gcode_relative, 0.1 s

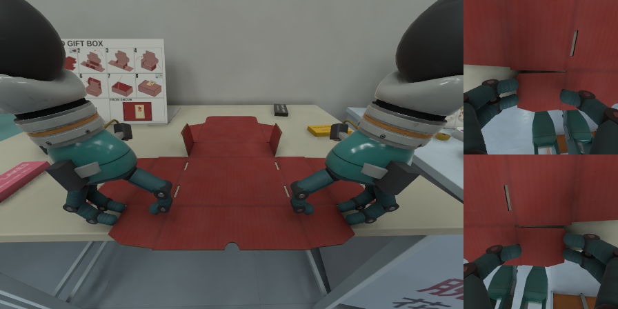R 350 -154 16, 0 12 -99, 0 -99 -12, 53, tips 0 -33 130, 12 37 133, -12 37 133. L 349 154 17, 0 -13 -99, 1 -99 13, 52, tips 0 33 130, 12 -36 133, -12 -36 133. Base. Head 0 35. Camera 196 0 243, 82 0 -57, 0 -100 0

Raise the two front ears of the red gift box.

T1 G91 G1 X0.3 Y2.8 Z7.8 A0.0 B0.0 C0.0 S37.6
T2 G91 G1 X-0.8 Y-3.3 Z8.4 A0.0 B0.0 C0.0 S36.9
T2 M100 (index) 0.0 2.4 -1.5
